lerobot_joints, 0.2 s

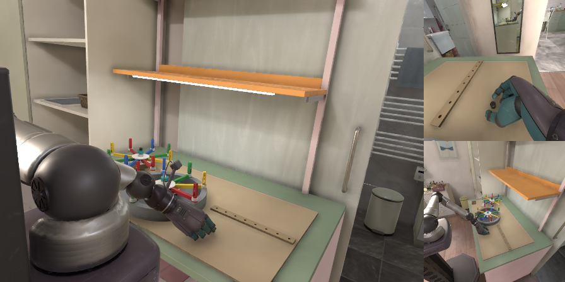R joints -83 87 -61 124 57 16 114, 461 -9 26, 68 -13 -72, -19 -98 0, 17, tips 15 24 125, 15 69 126, 7 44 74, -10 40 66, -21 39 60. Torso joints 727. Base. Camera -179 -339 483, 86 45 -26, 48 -87 8
{"j1.pos": -82.9, "j2.pos": 87.4, "j3.pos": -60.5, "j4.pos": 123.8, "j5.pos": 56.9, "j6.pos": 15.9, "j7.pos": 113.7, "grip.pos": 18, "thumb_x.pos": 15.5, "thumb_y.pos": 24.4, "thumb_z.pos": 124.5, "index_x.pos": 15.3, "index_y.pos": 69.4, "index_z.pos": 125.7, "middle_x.pos": 6.7, "middle_y.pos": 43.5, "middle_z.pos": 73.7, "ring_x.pos": -9.8, "ring_y.pos": 40.2, "ring_z.pos": 66.1, "little_x.pos": -21.0, "little_y.pos": 38.8, "little_z.pos": 59.7, "t1.pos": 727.0, "forward.pos": 0.0, "left.pos": 0.0, "turn_left.pos": 0.0}

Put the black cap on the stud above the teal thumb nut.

{"j1.pos": -72.4, "j2.pos": 70.7, "j3.pos": -52.9, "j4.pos": 129.5, "j5.pos": 47.8, "j6.pos": -3.6, "j7.pos": 101.9, "grip.pos": 18, "thumb_x.pos": 15.4, "thumb_y.pos": 24.6, "thumb_z.pos": 124.5, "index_x.pos": 15.3, "index_y.pos": 69.4, "index_z.pos": 125.8, "middle_x.pos": 6.7, "middle_y.pos": 43.8, "middle_z.pos": 73.4, "ring_x.pos": -9.9, "ring_y.pos": 40.3, "ring_z.pos": 66.0, "little_x.pos": -20.7, "little_y.pos": 38.7, "little_z.pos": 59.8, "t1.pos": 725.0, "forward.pos": 0.0, "left.pos": 0.1, "turn_left.pos": 0.0}
